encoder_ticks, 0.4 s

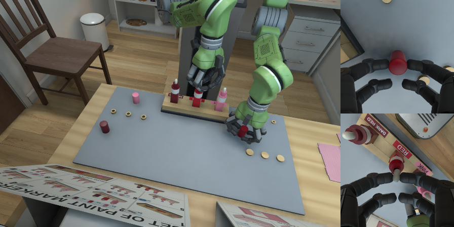R joints -34 -4 22 100 120 148 21, 395 15 889, 6 5 -100, -68 73 0, 7, tips 19 -12 131, 18 11 130, -18 9 129, -18 -9 129. L joints -4 -1 18 77 141 117 28, 471 171 770, 0 0 -100, 45 89 0, 23, tips 18 20 131, 18 -19 130, -18 -15 130, -18 16 130. Torso joints 763. Base. Camera 913 -11 1326, -65 -11 -76, -21 98 4
1666,1998,2293,3191,3416,3735,2284,7,19,-12,131,18,11,130,-18,9,129,-18,-9,129,2003,2041,2256,2928,3651,3377,2364,23,18,20,131,18,-19,130,-18,-15,130,-18,16,130,763,0,0,2048

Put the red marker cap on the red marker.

1665,2004,2266,3194,3448,3696,2315,3,19,-11,130,18,8,129,-18,9,129,-18,-9,129,2004,2041,2256,2928,3652,3376,2364,20,18,19,131,18,-16,130,-18,-16,131,-18,16,130,763,0,0,2048
